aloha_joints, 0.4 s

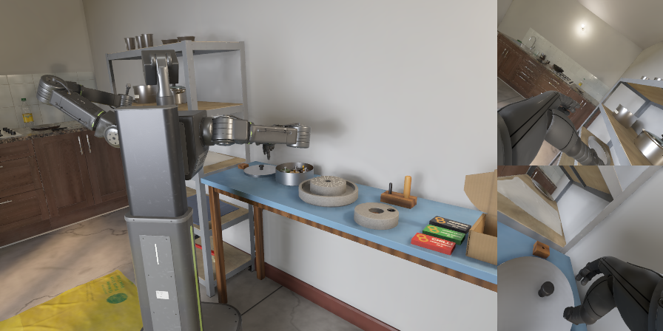R joints 67 66 -76 99 56 -36 25, 606 -307 99, 27 1 -96, 91 32 26, 46, tips 12 10 105, 20 69 106, 5 69 105, -9 34 56, -18 33 50. L joints 14 124 -3 141 -149 75 9, 474 383 423, 99 -4 -15, -5 -100 -6, 81, tips 13 10 103, 18 -89 104, 3 -89 105, -11 -90 102, -24 -88 86. Torso joints 673. Base. Camera -1121 -517 556, 94 17 -28, 16 -99 -5
[0.236, 2.167, -0.057, 2.461, -2.599, 1.304, 0.164, 1.00, 0.013, 0.010, 0.103, 0.018, -0.089, 0.104, 0.003, -0.089, 0.105, -0.011, -0.090, 0.102, -0.024, -0.088, 0.086, 1.174, 1.157, -1.334, 1.734, 0.971, -0.622, 0.443, 0.57, 0.012, 0.010, 0.105, 0.020, 0.069, 0.106, 0.005, 0.069, 0.105, -0.009, 0.034, 0.056, -0.018, 0.033, 0.050, 0.673, 0.000, 0.000, 0.000]

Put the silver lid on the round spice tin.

[0.237, 2.167, -0.057, 2.462, -2.599, 1.304, 0.165, 1.00, 0.013, 0.010, 0.103, 0.018, -0.089, 0.104, 0.003, -0.089, 0.105, -0.011, -0.090, 0.102, -0.024, -0.088, 0.086, 1.027, 1.049, -1.253, 1.762, 0.559, -0.701, 0.910, 0.56, 0.013, 0.010, 0.104, 0.020, 0.069, 0.106, 0.005, 0.069, 0.105, -0.009, 0.034, 0.055, -0.018, 0.033, 0.050, 0.673, 0.000, 0.000, 0.000]
